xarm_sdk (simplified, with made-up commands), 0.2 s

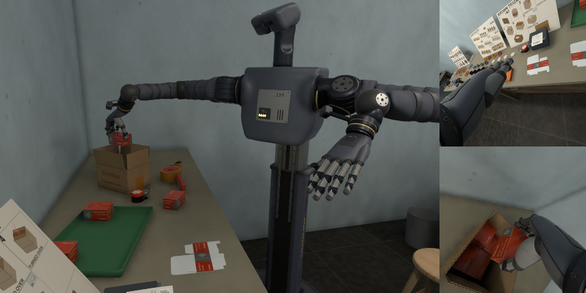R 293 -659 1041, -17 -2 -99, 13 -99 0, 78, tips 15 1 125, 21 94 126, 4 95 126, -12 95 121, -27 91 109. L 441 302 1062, 5 -1 -100, -98 21 -5, 29, tips 56 -104 74, 27 -144 97, 5 -153 102, -17 -145 97, -40 -124 84. Base. Camera 1092 430 1320, -80 -54 -25, -56 83 1
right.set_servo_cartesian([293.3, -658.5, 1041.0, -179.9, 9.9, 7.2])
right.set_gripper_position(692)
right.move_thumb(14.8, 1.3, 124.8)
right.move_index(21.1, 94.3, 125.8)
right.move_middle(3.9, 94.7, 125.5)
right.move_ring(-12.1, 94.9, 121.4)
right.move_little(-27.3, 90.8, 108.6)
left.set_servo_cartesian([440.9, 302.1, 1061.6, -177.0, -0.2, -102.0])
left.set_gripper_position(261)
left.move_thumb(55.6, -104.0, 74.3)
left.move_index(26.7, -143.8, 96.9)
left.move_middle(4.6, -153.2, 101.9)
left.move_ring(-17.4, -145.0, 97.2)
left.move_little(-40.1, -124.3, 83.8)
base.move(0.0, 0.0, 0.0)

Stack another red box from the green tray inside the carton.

right.set_servo_cartesian([293.5, -661.5, 1011.9, -179.9, 9.9, 5.7])
right.set_gripper_position(559)
right.move_thumb(13.7, 20.3, 124.8)
right.move_index(21.0, 84.4, 126.8)
right.move_middle(4.1, 88.5, 125.5)
right.move_ring(-11.6, 90.8, 121.6)
right.move_little(-27.4, 92.6, 107.7)
left.set_servo_cartesian([440.4, 302.0, 1061.9, -177.0, -0.2, -102.0])
left.set_gripper_position(264)
left.move_thumb(55.3, -104.1, 74.5)
left.move_middle(4.6, -153.5, 101.4)
left.move_ring(-17.4, -145.1, 97.2)
left.move_little(-40.0, -123.9, 84.4)
